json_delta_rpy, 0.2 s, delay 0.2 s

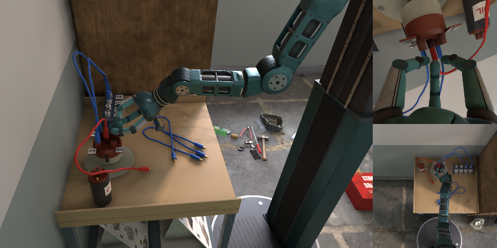R 639 -93 143, 93 18 -33, 12 70 71, 22, tips 0 -21 151, 21 12 152, 12 -7 130. Base. Camera 659 632 705, -26 -74 -62, -96 29 5

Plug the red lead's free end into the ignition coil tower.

{"arm": {"position": {"x": -11.9, "y": 8.5, "z": 1.6}, "rotation": {"roll": -3.4, "pitch": 6.1, "yaw": 2.8}, "grip": 0.16}}
